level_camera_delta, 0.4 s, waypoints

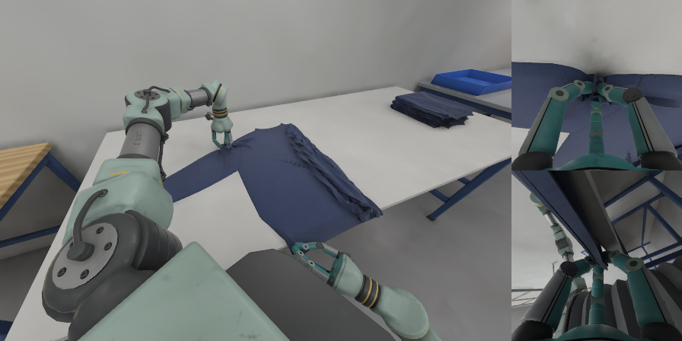R 118 472 192, -82 0 57, -50 50 -71, 1, tips 0 -4 149, 12 7 147, -4 6 149. L -145 463 666, 0 100 0, 17 0 99, 6, tips 0 8 146, 11 -7 146, -10 -7 146. Base. Head 41 43. Camera 487, 0 68 73, 100 0 0

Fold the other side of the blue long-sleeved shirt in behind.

R492497489500500500499t500512493i488493493m515489490 L504492503500500500494t500488493i484510490m515510490 B500500500
